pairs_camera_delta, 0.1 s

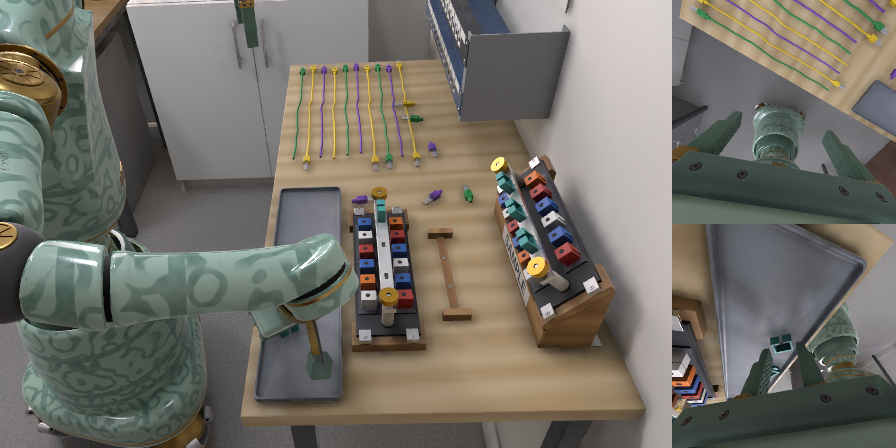R -69 130 748, -22 37 90, -86 36 -36, 33. L -167 -368 1018, 4 74 67, 27 63 -72, 110. Camera 625, -4 -74 -67

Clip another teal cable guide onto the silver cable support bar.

R: position x=+1 y=+7 z=+6 rotation rx=+0.0 ry=+0.1 rz=+0.0 | L: position x=+0 y=+0 z=+0
